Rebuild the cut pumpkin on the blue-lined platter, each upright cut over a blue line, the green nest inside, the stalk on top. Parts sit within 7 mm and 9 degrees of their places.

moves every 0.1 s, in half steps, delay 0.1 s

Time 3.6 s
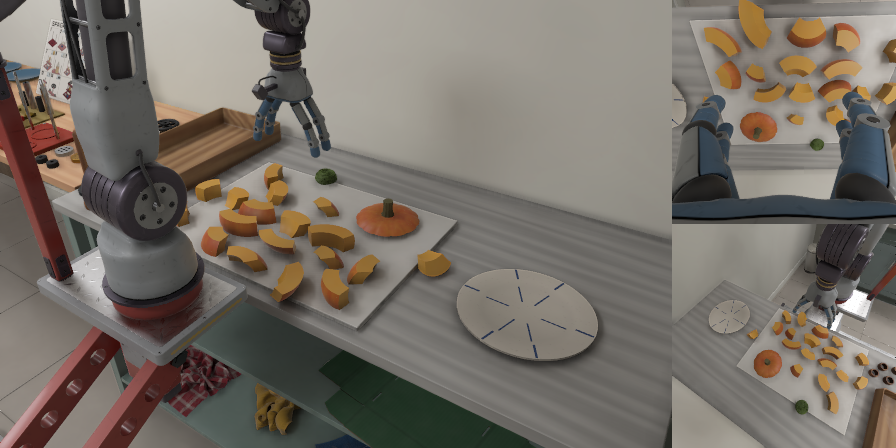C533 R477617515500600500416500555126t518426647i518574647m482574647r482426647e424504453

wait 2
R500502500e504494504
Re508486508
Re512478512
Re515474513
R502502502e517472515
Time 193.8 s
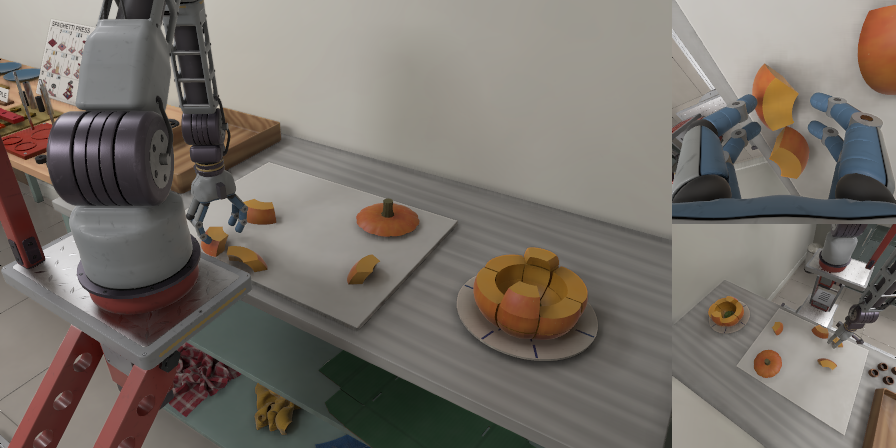C533 R431676519500600500581500559059t518463646i518537646m482537646r482463646e431519504

R483526487
R490516492t500505500i500495500m500495500r500505500
Rt500505500i500495500m500496500r500505500
Rt500505500i500495500m500496500r500505500
Rt500505500i500495500m500496500r500505500
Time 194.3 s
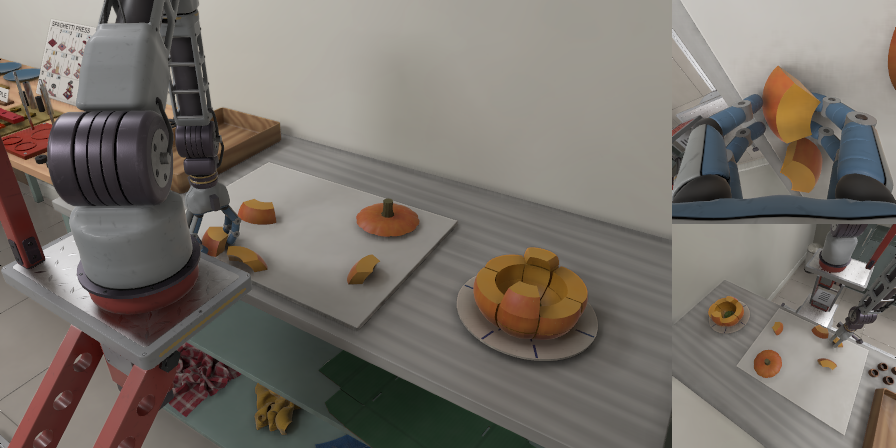C533 R428681517500600500581500559045t518470647i518531646m482531646r482469646e428523507

Rt500505500i500495500m500496500r500505500
Rt500499500i500501500m500496500r500505500
Rt500499500i500501500m500501500r500505500
Rt500504499i500496499m500497499r500503499
Rt500510498i500487497m500489498r500511497
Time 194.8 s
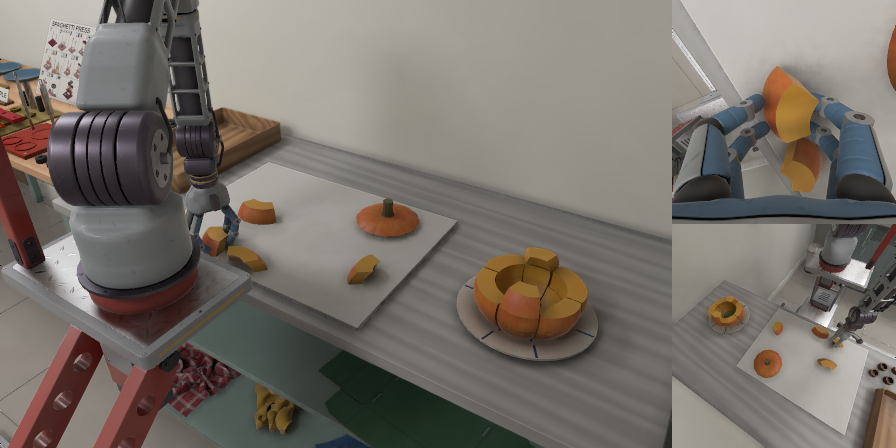C533 R428681517500600500581500559043t518472647i518530647m482530646r482474647e428523507

Rt500515496i500479494m500481495r500517494
R500496500t500515495i500479493m500480494r500520493
R500484500i500481494
R502466500i500483495m500483495
R510442496500498500500m500484496
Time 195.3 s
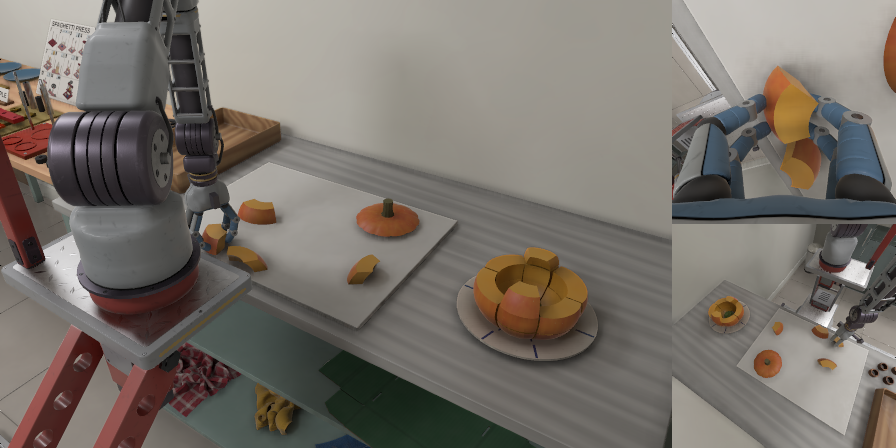C533 R428678517500600500581500559035t518474646i518525645m482526645r482476646e428522506

R524426489500494500500
R549422478500486500500
R573432469500478500500
R591444461500476500500
R599454458500476500500
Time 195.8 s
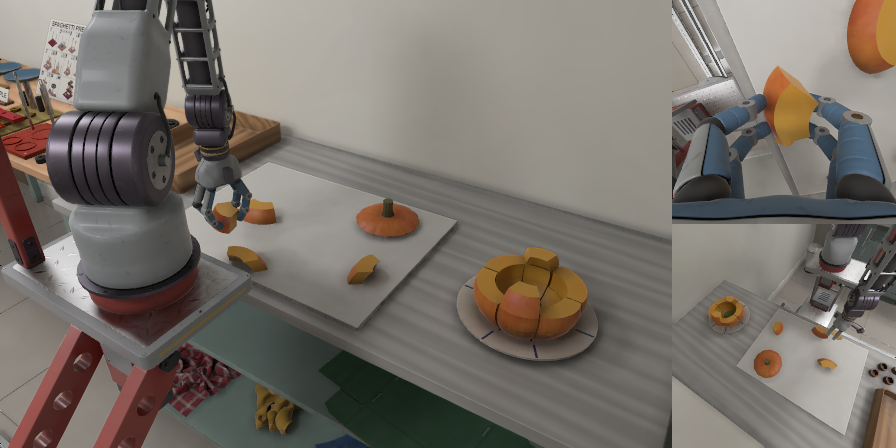C533 R440661512500600500573500568035t518474646i518525645m482526645r482476646e436507494

R602464456498476500500
R602472456498474500500
R605476458500474500500
R606478456500476500500
R606482456500476498500
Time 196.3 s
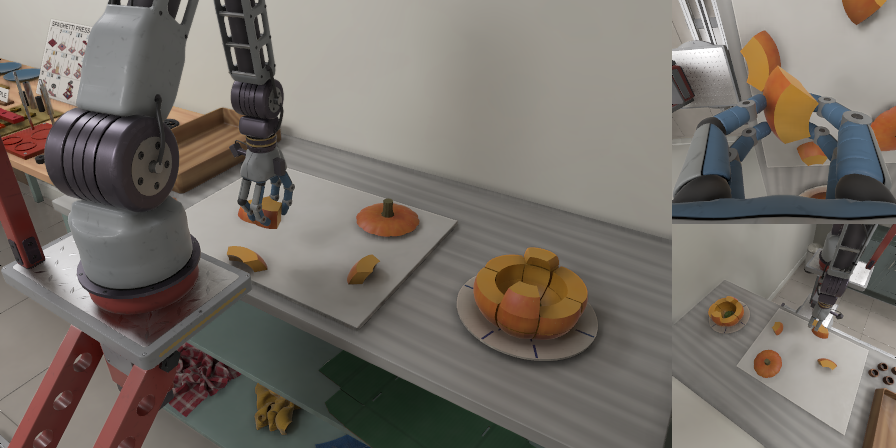C533 R466653502499600500557500582035t518474646i518525645m482526645r482476646e455499480

R606484456500474498500
R606486456498474498500
R606486456498476500500
R606488456500476500500
R606490456500474498500
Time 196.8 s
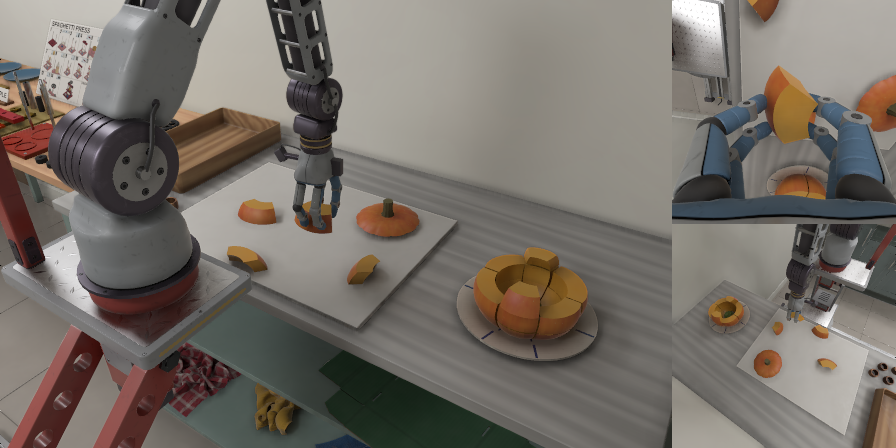C533 R493649490499600500538500593034t518475646i518525645m482525645r482477646e471497468

R606494454500474498500
R606494454498476498500
R606494456500476500500
R606494456500474500500
R606496454500476498500
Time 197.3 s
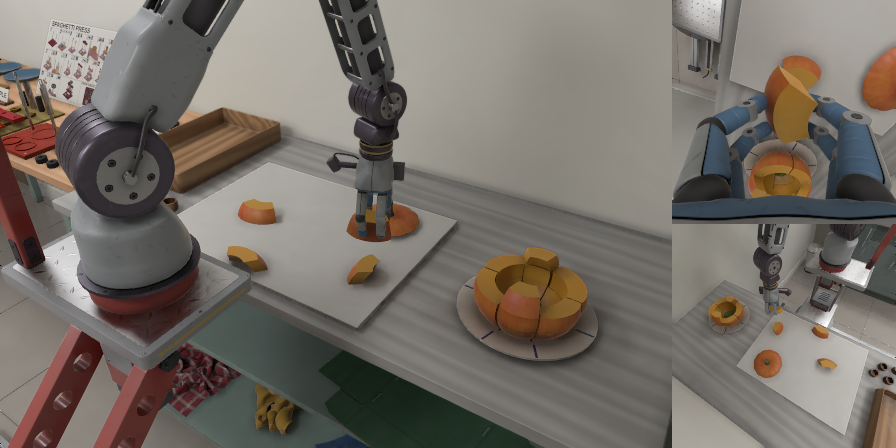C533 R521647479499600500516500599034t518475646i518525645m482525645r482477646e485499456

R606498456498476498500
R606500456498476498500
R608500456500476500500
R606500456500476500500
R606502456500474498500
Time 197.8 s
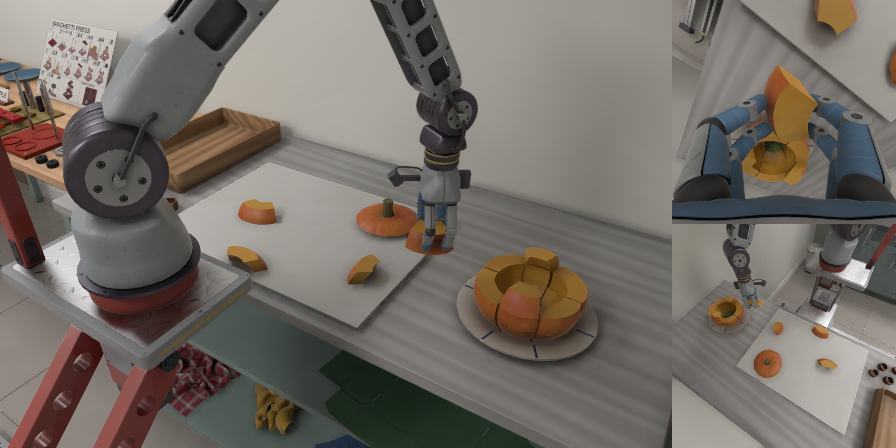C533 R549647467499600500495500600034t518475646i518525645m482525645r482477646e498505448

R606504456500474498500
R606504454500476498500
R606506456500476500500
R606506456500476500500
R608508456500476498500
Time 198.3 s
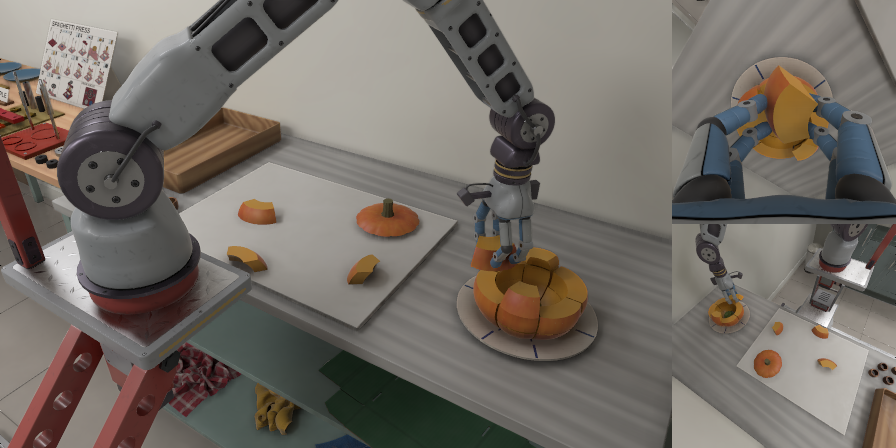C533 R573648457500600500475500597034t518475646i518525645m482525645r482477646e511516440

R606512456500476498500
R600516456500476498500
R593518461500478498500
R569520471500484498500
R543522482
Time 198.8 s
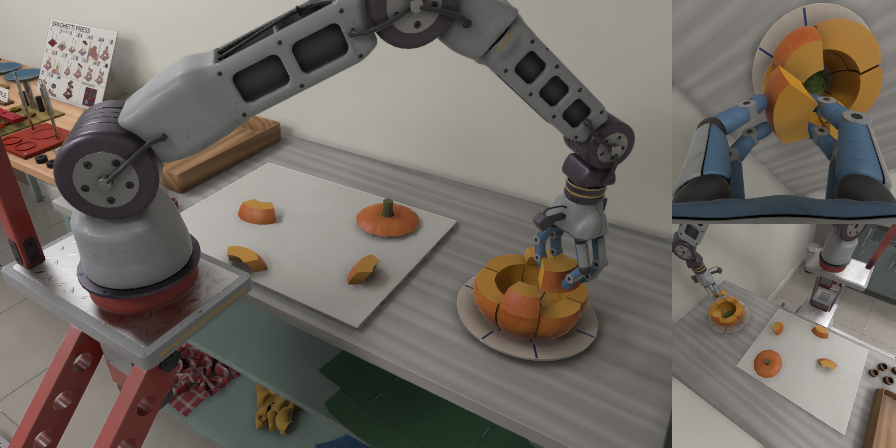C533 R602652446500600500453500588034t518475646i518525645m482525645r482477646e523534433

R518512493500496498500i500485497
R506504498
hold
hold
R498502502494502496500
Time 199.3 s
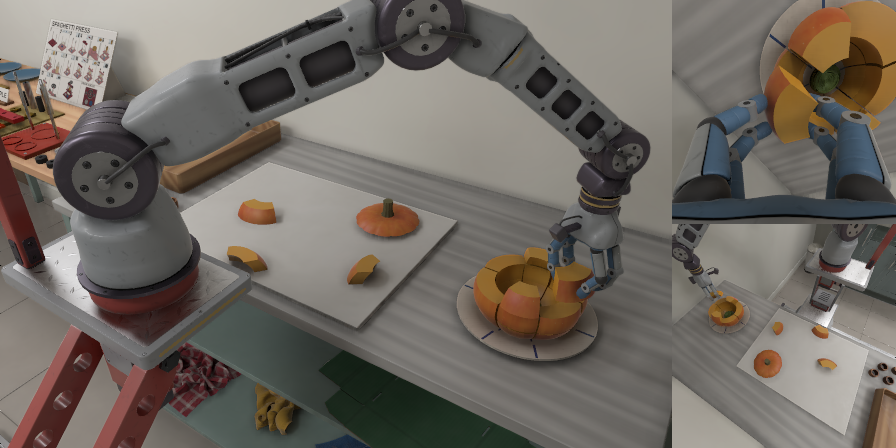C533 R605654444501600500451500587034t518476646i518525646m482525645r482477646e526540432

R498504502488502494500
R494512504484500491500
R492518502484500491500
R488524504
R486530503496500498500
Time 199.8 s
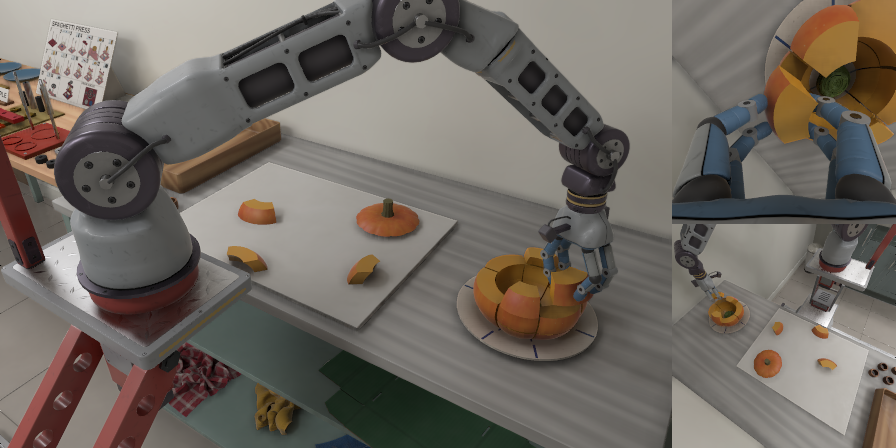C533 R604657444507599489452513587034t518476646i518525646m482525645r482477646e525539436

R484532501
R486528501
R490522502
R492516500
R496508500
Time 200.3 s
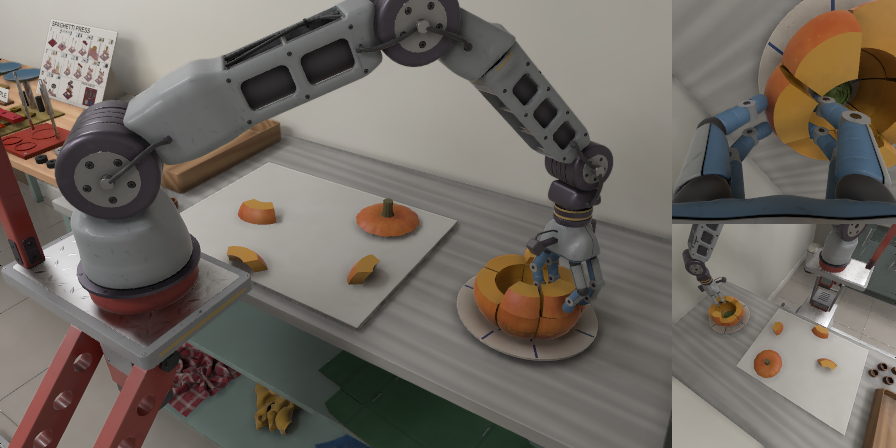C533 R601664445507599489452513587034t518476646i518525646m482525645r482477646e525541437

Rt500510497i500488497m500488497r500513496
Rt500504499i500496499m500496499r500504499
Rt500499500i500501500m500501500r500499500
hold
Rt500499500
Ri500501500m500501500r500499500
Rt500497500i500503500m500503500r500497500
Rt500493500i500507500m500507500r500491500
hold
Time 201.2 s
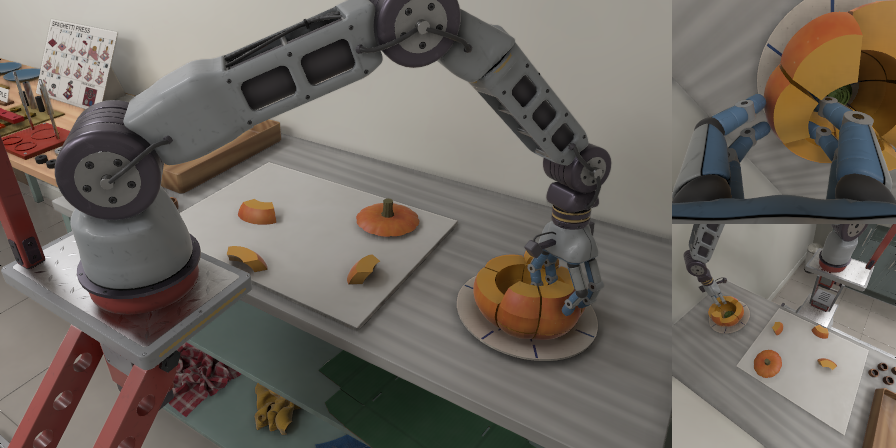C533 R601665445507599489452513587041t518472646i518528646m482529646r482474646e525541437

Rm500504500
Rm500501501
hold
Rr500499501
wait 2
R496488508
R491474518
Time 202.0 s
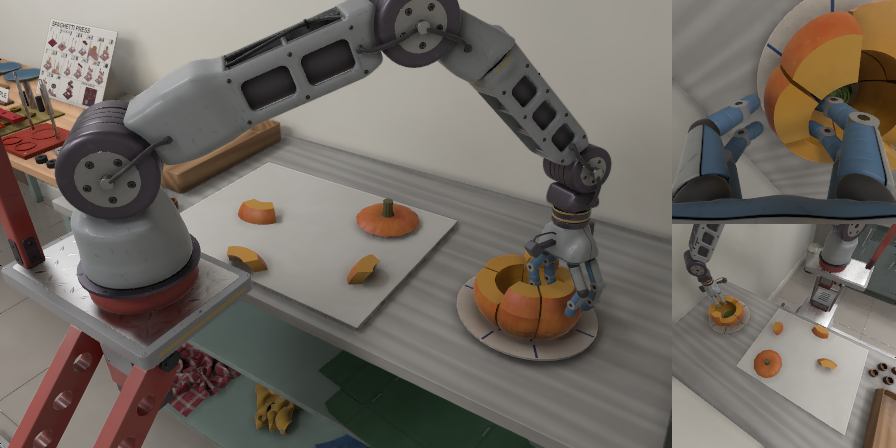C533 R601665445507599489452513587051t518466646i518534646m482534647r482466647e525541437

R485460527
R479456531
R473460531500498500500
R463472527500496500500t500499500i500501500m500501500r500499500
R441484532504490504500
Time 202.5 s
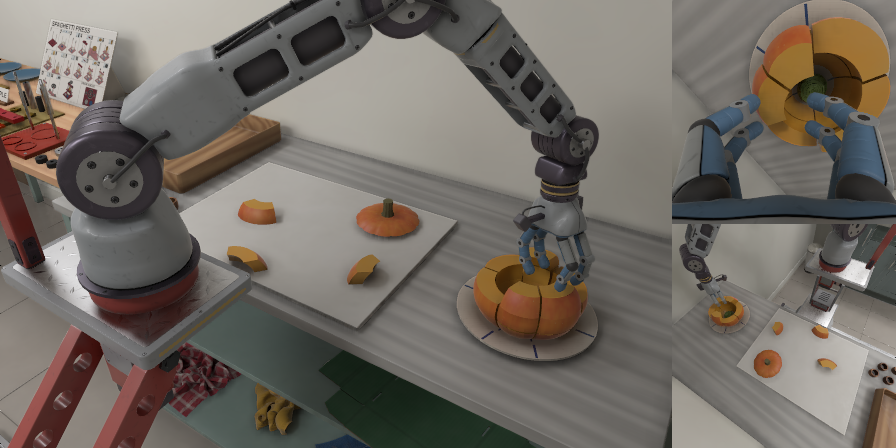C533 R596655452508599489451514586052t518466646i518534646m482534647r482466647e521533440

R419488541506482506500t500499500
R406494546508476506500m500501500
R400500548508472506500
R398506548508472508500
R396508548508472510500
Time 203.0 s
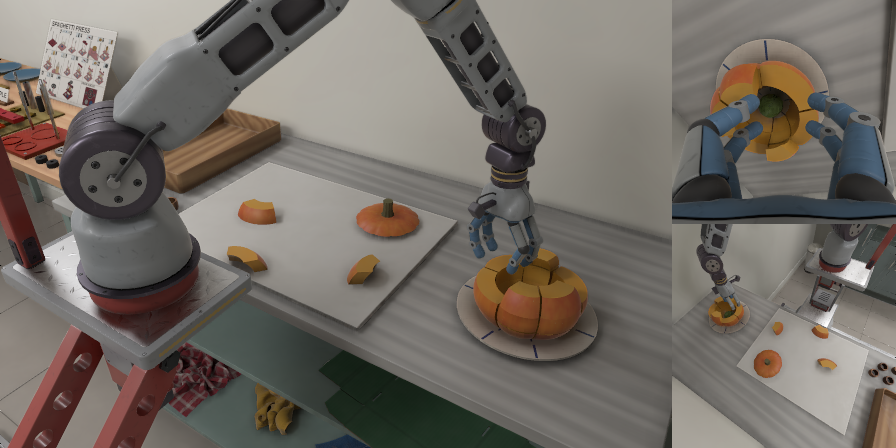C533 R576653461506600495438508578053t518465646i518534646m482535647r482465647e512520445

R398512546508472510500
R398516546508472510500
R400520546506474510500
R400524546506474510500
R402530546506472510500
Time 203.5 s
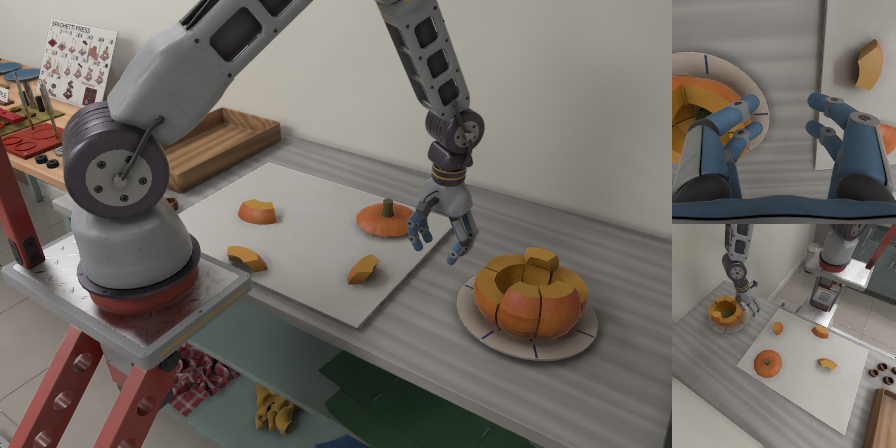C533 R550656473499600502420498561053t518465646i518534646m482535647r482465647e504513451

R404536546506472512500
R410540543506474512500
R419544537504476510500
R441538526504482508500
R463530517502490504500
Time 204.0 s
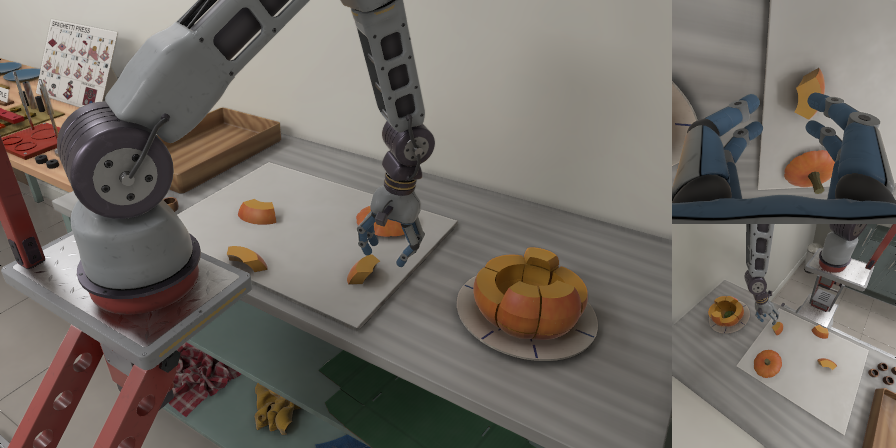C533 R524667485489599504408488538053t518465646i518534646m482535647r482465647e501516462

R482516509
hold
R502500500
hold
hold
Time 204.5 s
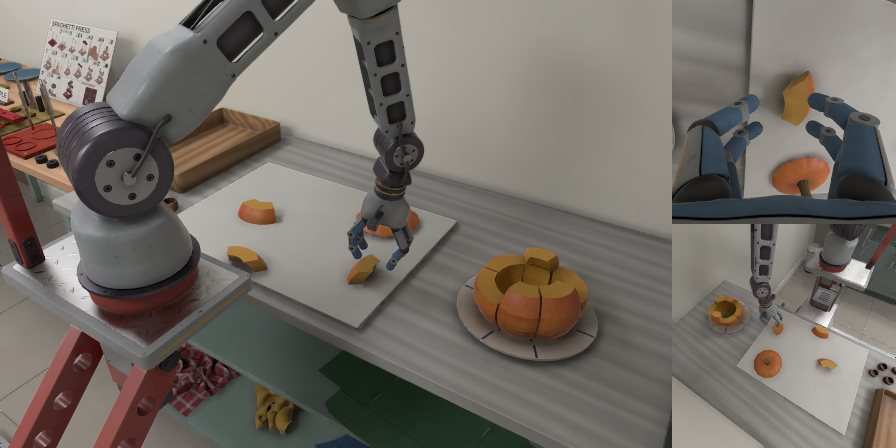C533 R521670486487599505408486536053t518465646i518534646m482535647r482465647e501518465

hold
R492512500
R482526503
R472538507
R470540509t500501500i500499500m500498500r500502500
R472538509t500505500i500496500m500495500r500505500
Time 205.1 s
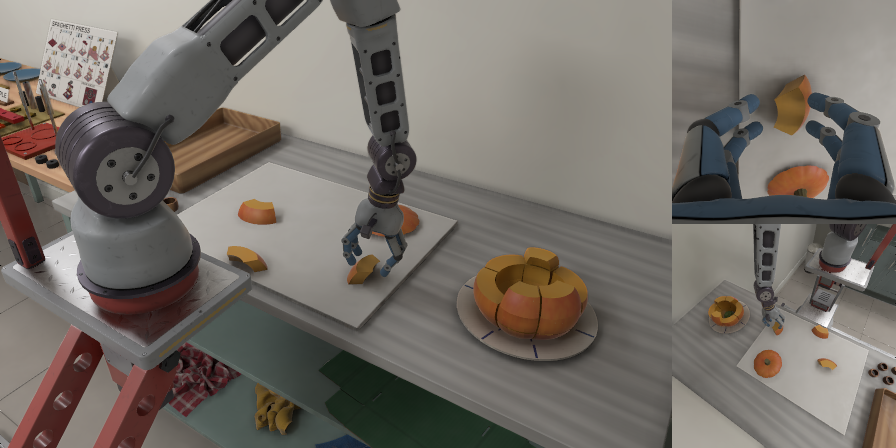C533 R517675487487599505408486536053t518465646i518534646m482535647r482465647e502521467

R478530509
R486518507t500504500i500496500m500495500r500505499
Rt500504500i500496500m500495500r500506499
Rt500504500i500496500m500495500r500505500
Rt500504500i500496500m500495500r500504500
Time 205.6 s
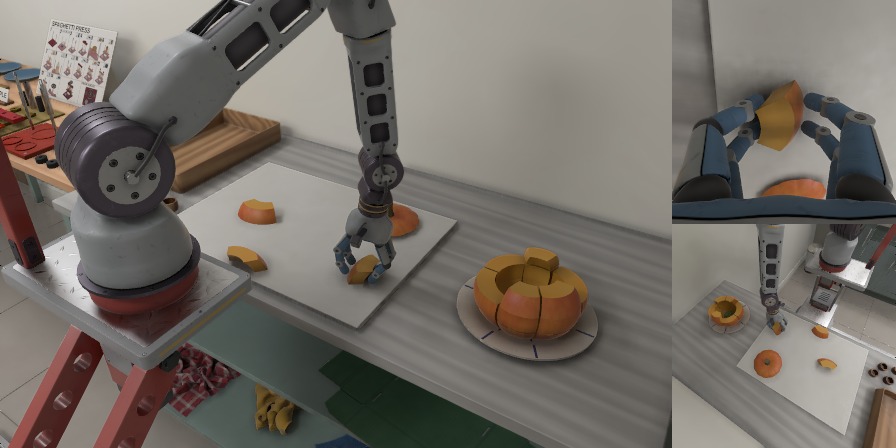C533 R513681489487599505408487536042t518472646i518529646m482528647r482472646e502526472

Rt500504500i500496500m500495500r500504500
Rt500499500i500496500m500500499r500499500
Rt500499500i500496500m500500499r500499500
Rt500503499m500494498r500505499
Rt500510498i500491498m500486497r500514497
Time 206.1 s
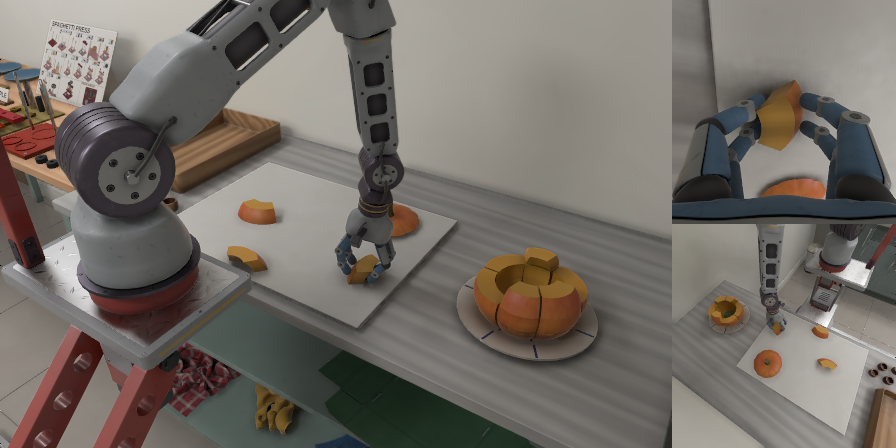C533 R513680489487599505408486536036t518473647i518525646m482527646r482472647e502526472

Rt500512497i500488496m500484496r500516495
R500498500r500514496
R500486500i500487496m500484496
R500470500m500483495
R504454498i500486496r500513497
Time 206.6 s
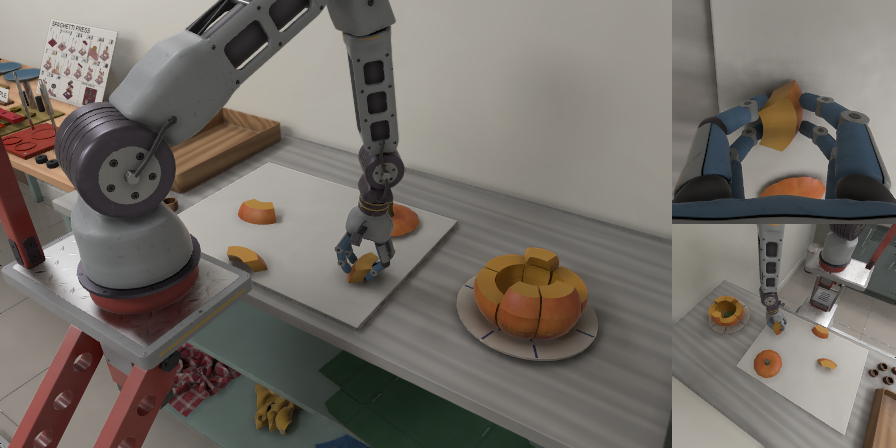C533 R513679489487599505408486536031t518477646i518524646m482525646r482476646e502525471

R512448498500502500500i500486495r500514496
R532438493500512502500t500510497i500484494m500481493r500516495
R556430488500522502500t500511496i500482493m500479492r500518494
R579434483500528500500t500512496m500478492
R593446480500530500500i500482494m500479493
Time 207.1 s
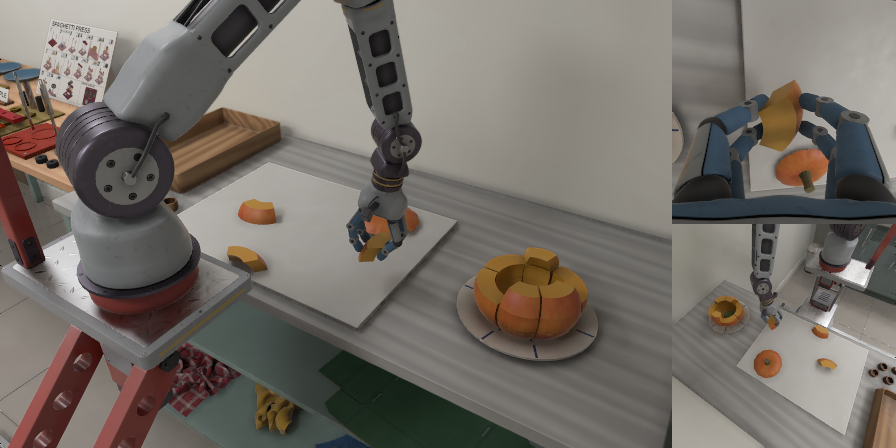C533 R521663487487599507412486545031t518477645i518524646m482524646r482477646e498515464

R601460478500530500500t500511497
R605466478500532500500
R607474478500532500500
R609482478500532500500
R609488478500532500500
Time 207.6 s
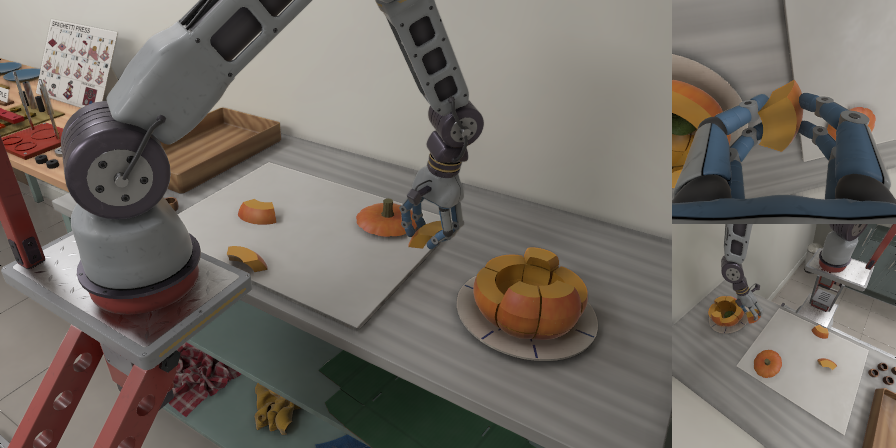C533 R548654482489599510428485568031t518477646i518524646m482524646r482477646e504514453

R609492478500532500500
R605498478500530500500
R597504480500528498500
R573506485500520498500
R548504490500512498500
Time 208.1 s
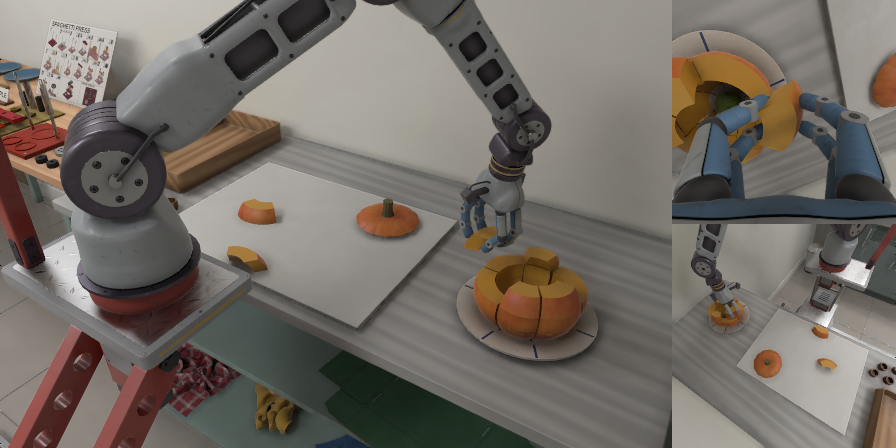C533 R574653477492599512448485584031t518477646i518524646m482524646r482477646e514524447

R524502495
hold
R500502500
hold
R500502500502500500500
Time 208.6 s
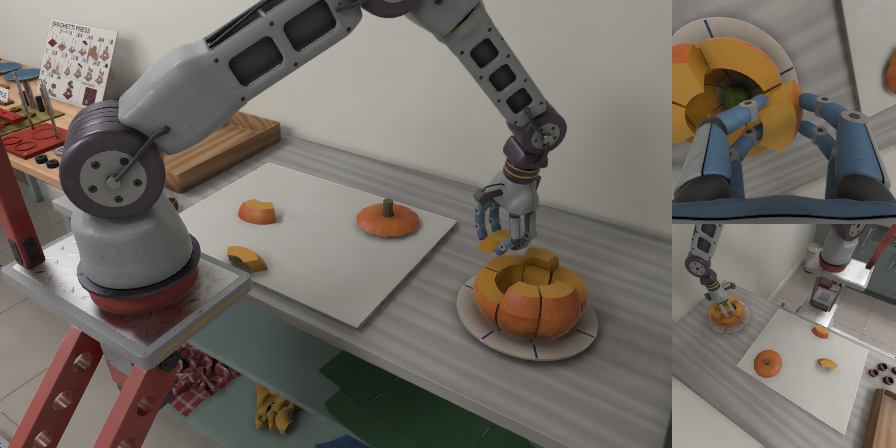C533 R579654476493599513451486586031t518477646i518524646m482524646r482477646e517528446

R504506500506500504500
R508514498510500506500
R514524497510500504500
R518530497506500502500
R518534499
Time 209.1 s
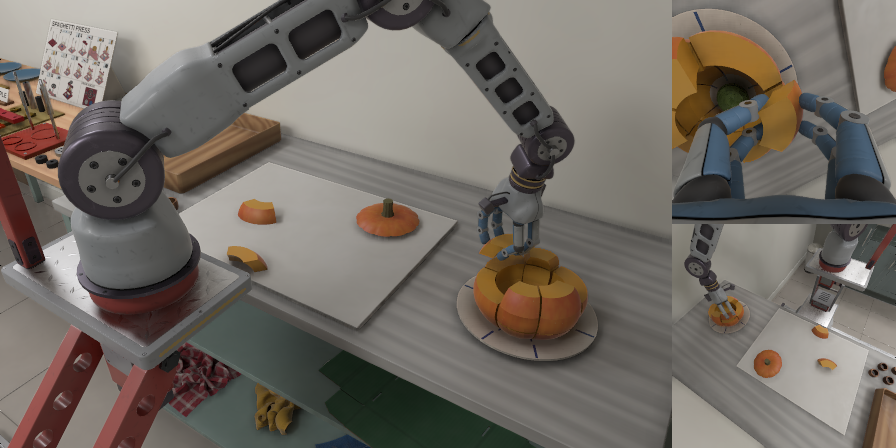C533 R580658476490598518452479585031t518477646i518524646m482524646r482477646e519531444

R516532499
R512526498
R508520498m500478492
hold
Rt500508498i500486496m500483495r500513497
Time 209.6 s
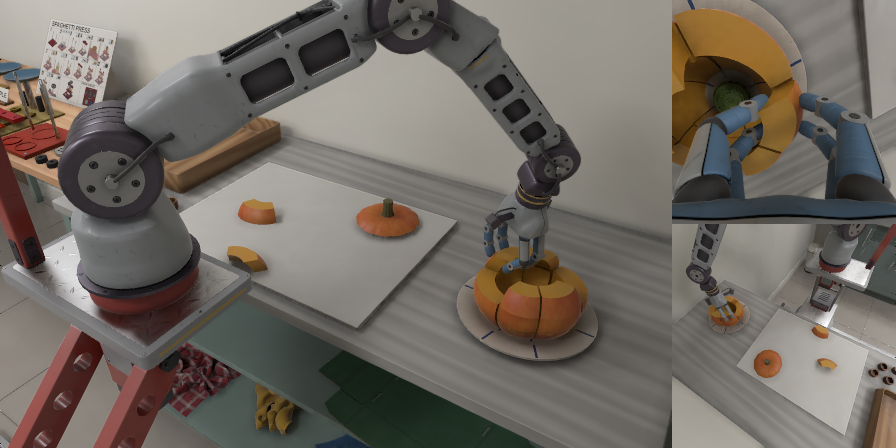C533 R584665475490598519451479585031t518477646i518524646m482524646r482477646e523539444

R500500500t500503499i500495499m500494499r500505499
Rt500499500i500501500m500501500r500499500
hold
Rt500499500
Ri500501500m500500499r500499500
Rt500497500i500503500m500502500r500497500
Rt500492500i500507500m500507500r500493500
hold
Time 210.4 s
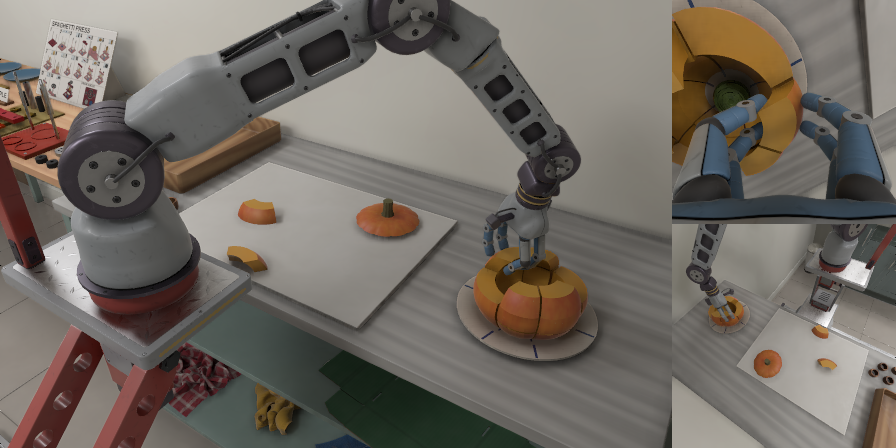C533 R584664475490598519451479585038t518474646i518527646m482527646r482473646e523539444

hold
Rm500502500
hold
Rt500500501
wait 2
R504488492
R509474482
R515460471
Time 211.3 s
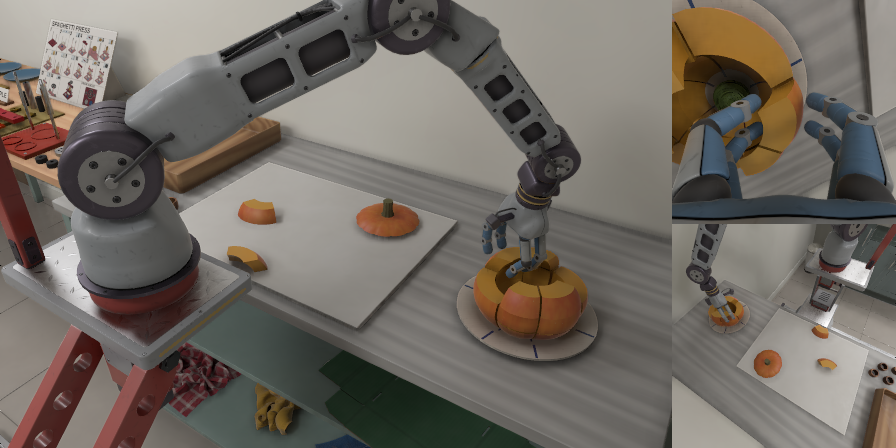C533 R584664475490598519451479585050t518467647i518533646m482533646r482468646e523539444

R517454469
R505458480
R488468498500502500500t500498500i500502500m500502500r500498500
R459476522500506500500
R433478539498510500500
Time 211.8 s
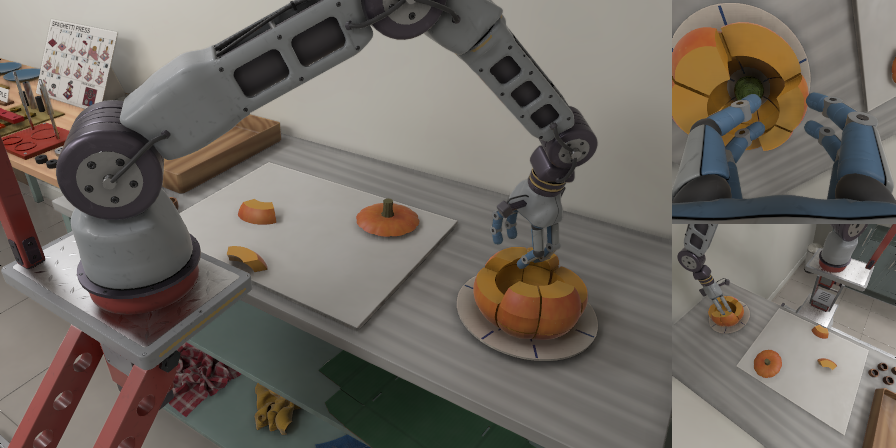C533 R586655470490598519452479585050t518467647i518533646m482533646r482468646e521532440

R412482551496514500500t500497500i500503500m500503500r500497500
R406486556496516498500t500498500i500502500m500502500
R402490560496518498500t500497500i500503500m500503500r500496500
R402492560496518500500
R402496562496518500500
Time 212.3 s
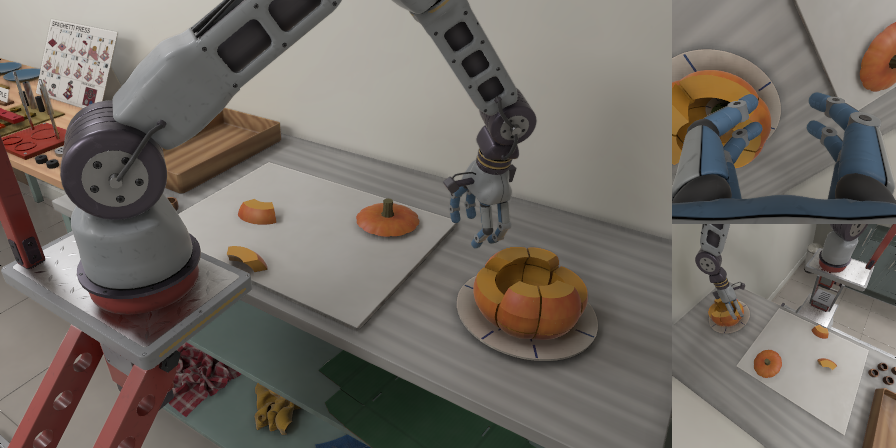C533 R565650482494598517463482591057t518463647i518536646m482536646r482464646e509518448

R402498562496518500500
R402500562496518500500
R402500560496518500500
R402500560496516500500
R404502562496516500500
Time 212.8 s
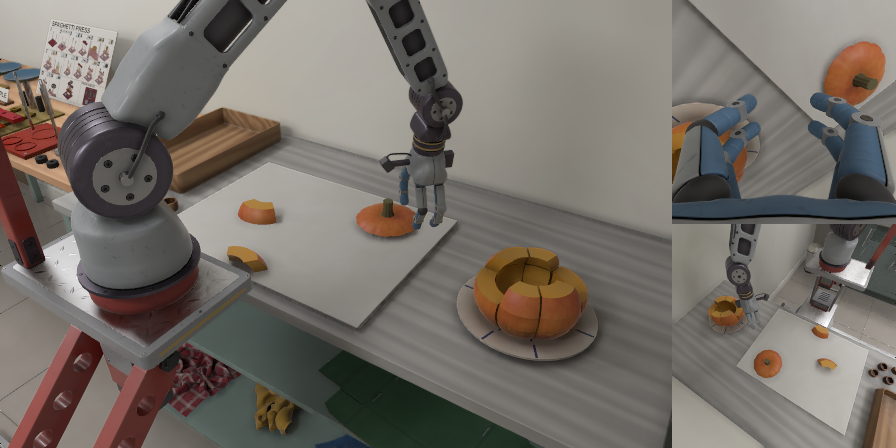C533 R539649497497599514478485596059t518462647i518537646m482538646r482462646e495509459

R404504562496518500500
R404506562496518500500
R404506562496518500500
R404508562496518500500
R402508560496518500500
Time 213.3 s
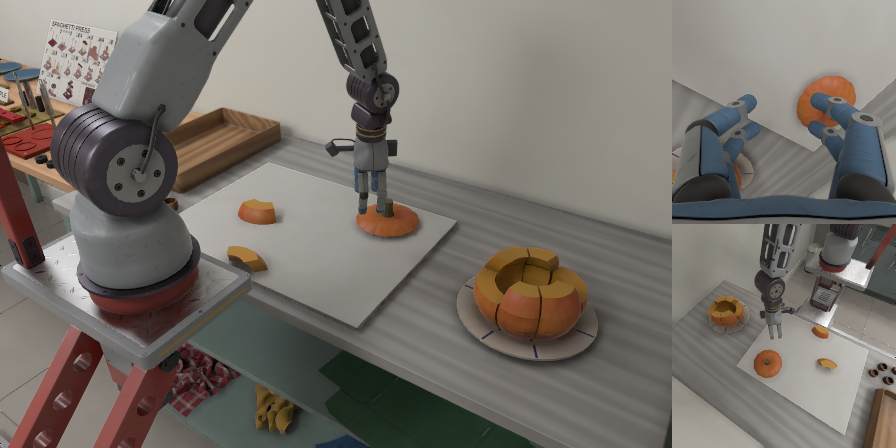C533 R515650513500599511493489599059t518462647i518537646m482538646r482462646e482506472

R404510560496518500500
R404512562496518502500
R404514562496518502500
R404516562496518502500
R406518562496518500500
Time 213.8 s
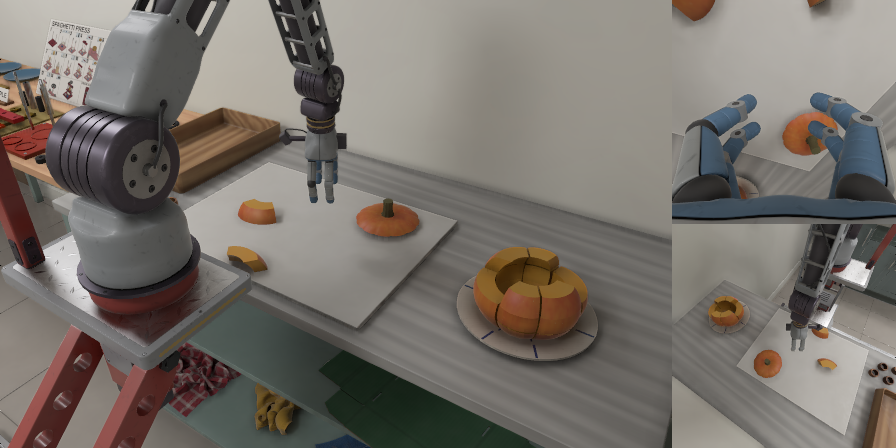C533 R490653528501600507509493599059t518462647i518537646m482538646r482462646e467507484

R406520562496518500500
R406524562496518502500
R408528559496518502500
R410536557496518502500
R418544553496516502500
